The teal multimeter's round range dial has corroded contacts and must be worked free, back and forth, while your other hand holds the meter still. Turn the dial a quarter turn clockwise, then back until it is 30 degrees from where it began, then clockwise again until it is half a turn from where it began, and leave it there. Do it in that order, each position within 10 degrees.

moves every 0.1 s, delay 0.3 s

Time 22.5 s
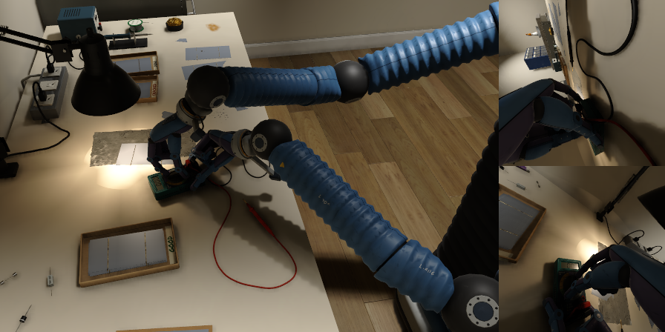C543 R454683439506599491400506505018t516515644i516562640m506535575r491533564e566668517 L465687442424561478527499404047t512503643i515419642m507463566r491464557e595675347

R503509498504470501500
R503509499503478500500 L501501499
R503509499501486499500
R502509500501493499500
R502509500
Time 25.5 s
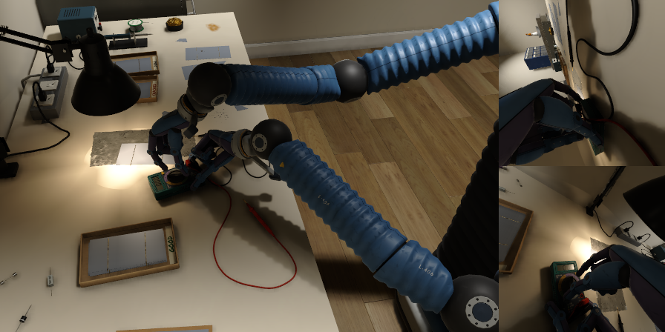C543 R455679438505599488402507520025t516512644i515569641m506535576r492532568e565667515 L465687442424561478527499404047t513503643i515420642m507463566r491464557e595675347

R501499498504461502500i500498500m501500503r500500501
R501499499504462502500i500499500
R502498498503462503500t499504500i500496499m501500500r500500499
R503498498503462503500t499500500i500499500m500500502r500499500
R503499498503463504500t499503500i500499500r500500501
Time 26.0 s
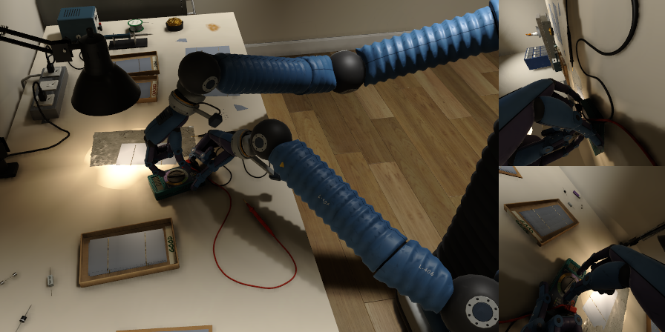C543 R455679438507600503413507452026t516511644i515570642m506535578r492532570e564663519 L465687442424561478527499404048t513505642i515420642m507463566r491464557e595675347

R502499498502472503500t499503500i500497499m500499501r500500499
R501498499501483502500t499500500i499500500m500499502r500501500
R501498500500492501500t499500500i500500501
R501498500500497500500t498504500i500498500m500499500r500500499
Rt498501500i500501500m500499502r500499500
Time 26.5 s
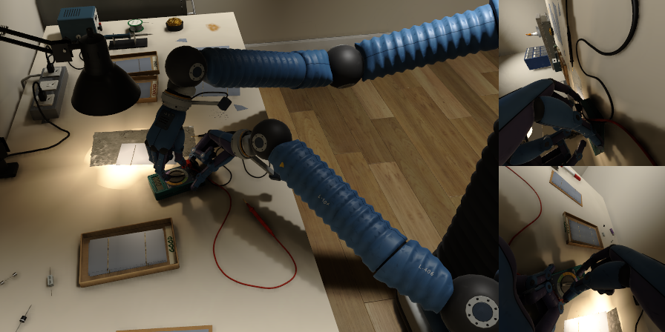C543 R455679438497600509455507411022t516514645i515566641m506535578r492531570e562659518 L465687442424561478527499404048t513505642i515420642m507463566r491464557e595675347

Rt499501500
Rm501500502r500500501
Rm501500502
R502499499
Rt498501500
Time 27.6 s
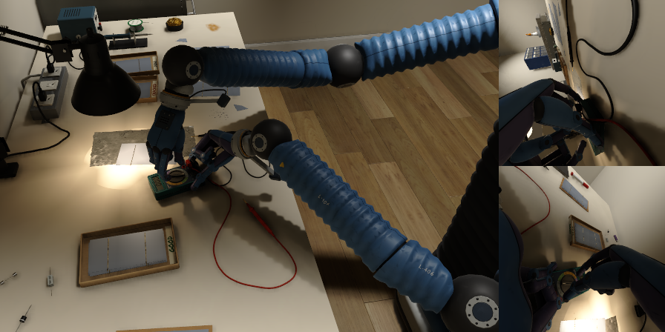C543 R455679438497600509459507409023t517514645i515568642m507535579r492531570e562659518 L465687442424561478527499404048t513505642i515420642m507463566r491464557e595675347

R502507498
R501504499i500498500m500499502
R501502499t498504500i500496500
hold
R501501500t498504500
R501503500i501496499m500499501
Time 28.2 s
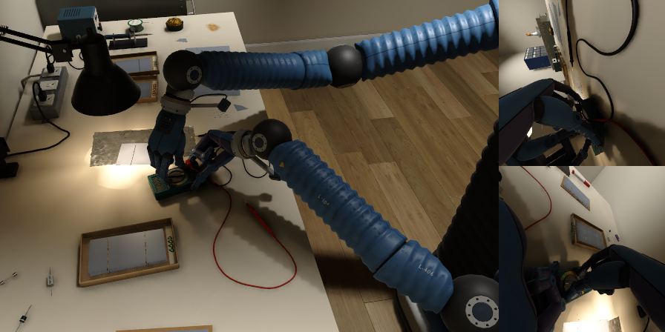C543 R455682438497600509459507409022t517514645i515567642m506535579r492531570e562660519 L465687442424561478527499404048t512505642i515420642m507463566r491464557e595675347

R501506500t499507500i501493498m500499498r500501497
R501508500m500499497r500500496
R501508500500505499500m501500496r500500496
R501509501500511498500r500501497
R500509501499520497500i500496500m501499497
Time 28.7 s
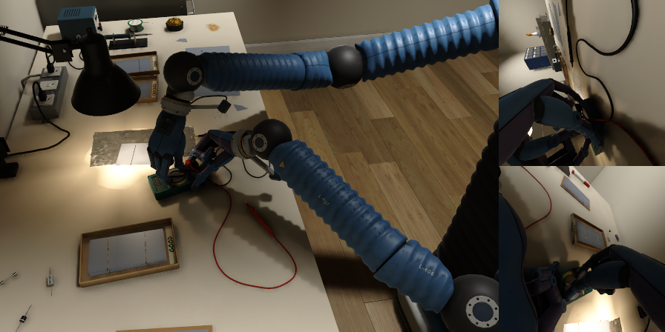C543 R455683438496600509459506409019t516515644i515563641m506535578r491532568e563661519 L465687442424561478527499404048t512504642i515420642m507463566r491464557e595675347

R500509501499528496500m500499497r500501498 Lt504491503
R500509501498532496500
R500509501498533497500
R501509502497534497500
R501509502497534497500
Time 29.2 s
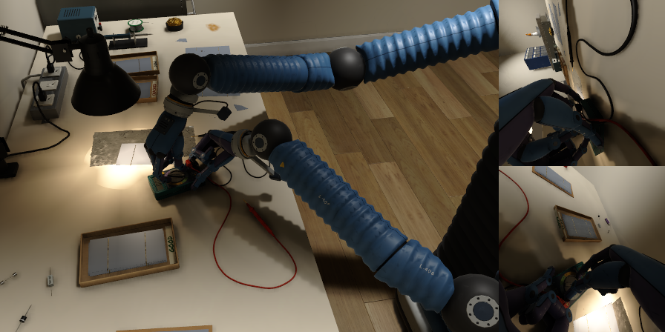C543 R455683438504600505428506431018t515515644i515562640m506536576r491533564e564663519 L465687442424561478527499404048t512504643i515420642m507463566r491464557e595675347

R502509502497534498500
R503509501496534498500
R503509501496534498500e503509491
R503509501496533499500
R503509500497533500500
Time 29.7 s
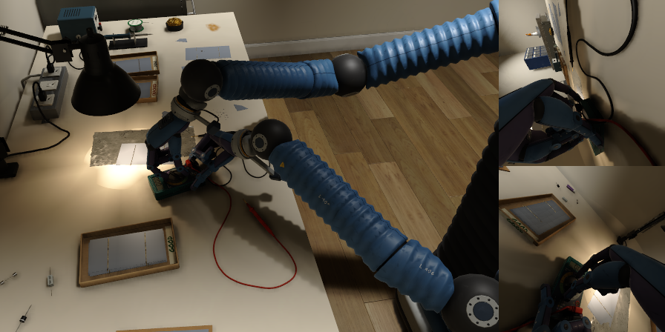C543 R455683438507600496403506478018t515515644i515562640m506536575r491533564e565667518 L465687442424561478527499404047t512504643i515420642m507463566r491464557e595675347

R504509499497532500500
R503509499498525499500
R503509499499516499500
R503509498499508499500
R502509498
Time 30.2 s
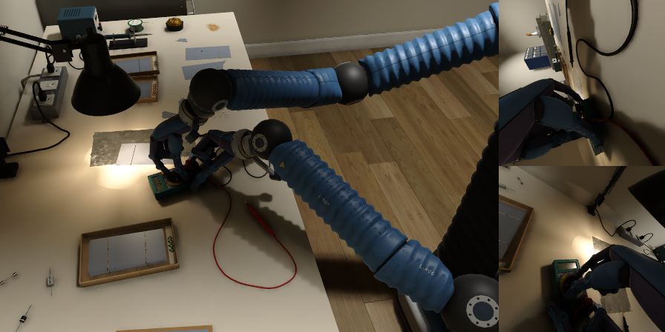C543 R455683439500599485408506538018t515515644i515562640m506536575r491533564e567671512 L465687442424561478527499404047t512504643i515420642m507463566r491464557e595675347

hold
hold
R502504498t500505501i501498501
R502499498t499502500i500502501m501499501r500499503 Lt504494502i500509499
R502493498500499499500t499497500i500507502m500500503r500498506 Lt501498501i500503500
R502488498500498500500t499496499i500508501r500499506 Lt500501501i500499500
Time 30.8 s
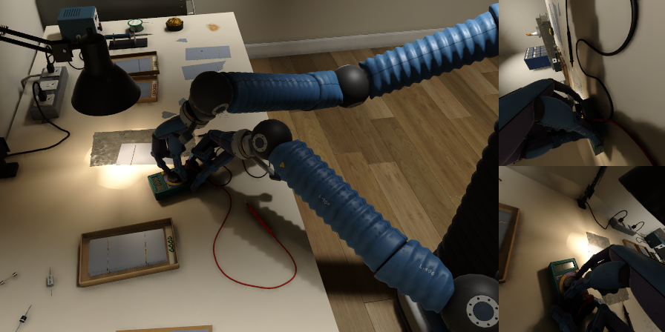C543 R455683439499599484411507544018t515516644i515562640m506536575r491533564e567671511 L465687442424561478527499404047t512504643i515420642m507463566r491464557e595675347

R502488499t499496500i500506501m500500503 Lt500503502
R502491500501498501500t499499500i500502500 Lt501502500i500499500
R503492501501496503500t499496500i500503500 Lt501501498i500499500
R505490502501494505500t499493499i500507500e500500510 Lt500502498i500497500
R507488504502492506500t499490499i500509500m500499502e502501515 L503496501t501507499i500492500m500501504r500502504
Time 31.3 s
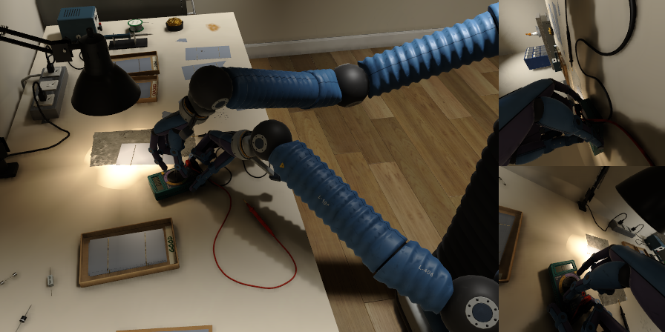C543 R455679438500599485410506542026t516512644i515571642m506536577r491532570e566670511 L465688442424562478528500404051t512506645i515418642m507463566r491464557e595676347

R508487506503491507500t500489498i500510500e503503518 L506493502t503513498i501484500m500503509r500504507
R509487508503490508500t500489498i500510500m500499502 L512489502t503517496i501484500m500503509r500504508
R510488510503489509500t500490498i500511500 L517486501500501499500i500488500m500501507r500501507
R511486513502488509500t500493499 L521484499500502499500t501505499m500500505r500501505
R513487516502488509500 L523484496500503500500m500500504r500500504
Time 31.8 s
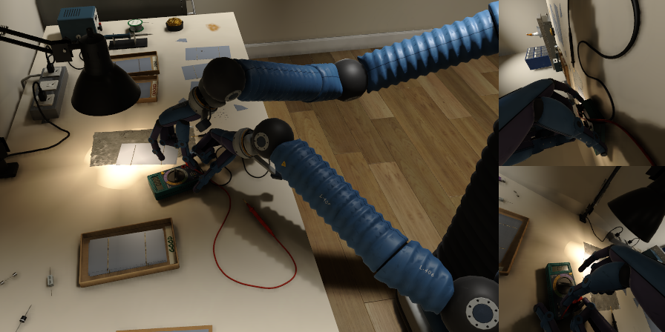C543 R457674441491599488405495530043t515500643i515582642m506535580r491532570e567670518 L466686442424561478527500404067t514517642i515404643m507465573r491467563e595676347

R514489518503488509500 L526486493500503500500t500499501
R515489520503487510500 L527486491501503499500t500498501r500500501
R516489522503487510500 L529488488501504498500t500498501
R518490525503487510500 L530488486500504499500t500498501
R519490527503486510500e521502546 L532488484500505499500t500498501
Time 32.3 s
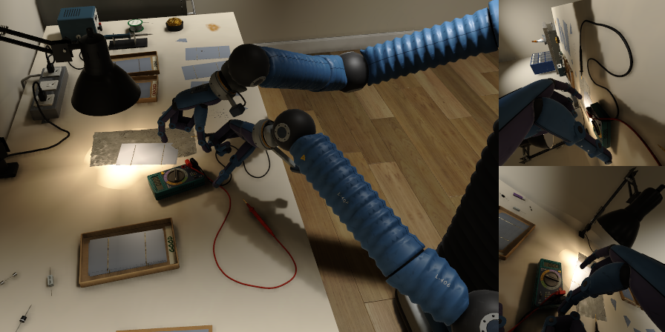C543 R463667450475596489403476506056t515492641i515591642m506534581r491532570e573675539 L479678441424562482523500403078t515524640i515396643m507466580r491468570e599676337

R519490529503486511500e523499548 L532490482500505499500
R519491528503488510500 L531490481500505499500
R517493525503489508500 L529492482500505498500
R512495519502492505500 L520494486
R508496512501495503500 L511496492501502499500
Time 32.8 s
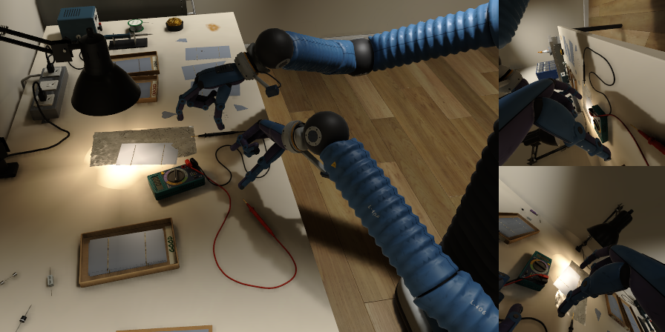C543 R471663463461591488410459483056t515492641i515591642m506534581r491532570e582676559 L494673434423563488515500401075t516521641i515396643m507466580r491468570e605675326

R504498505 L505498496
hold
hold
hold
L501498500
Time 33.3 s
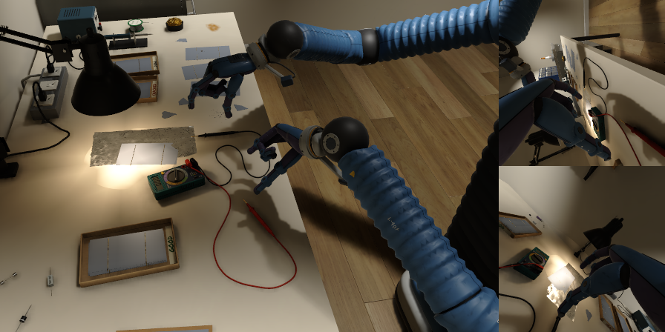C543 R475661471456589486416453473056t515492641i515591642m506534581r491532570e590675572 L501671429424565492510500401075t516521641i515396643m507466580r491469570e610674317

hold
hold
hold
R501498499500500501500
hold
R501498499
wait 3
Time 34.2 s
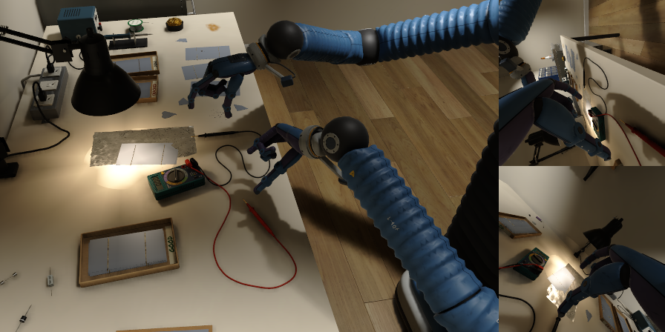C543 R475661471455588486416453473056t515492641i515591642m506534581r491532570e590675572 L501671429424565492510500401075t516521641i515396643m507466580r491469570e610674317

hold
hold
hold
hold
hold
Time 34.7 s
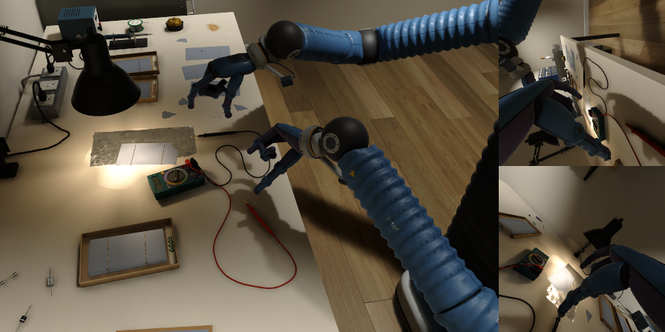C543 R475661470455588486416453473056t515492641i515591642m506534581r491532570e590675572 L501671429424565492510500401075t516521641i515396643m507466580r491469570e610674317

hold
hold
hold
hold
hold
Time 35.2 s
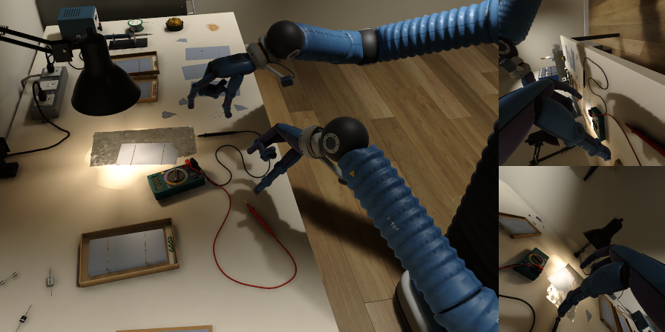C543 R475661470455588486416453473056t515492641i515591642m506534581r491532570e590675572 L501671429424565492510500401075t516521641i515396643m507466580r491469570e610674317

done
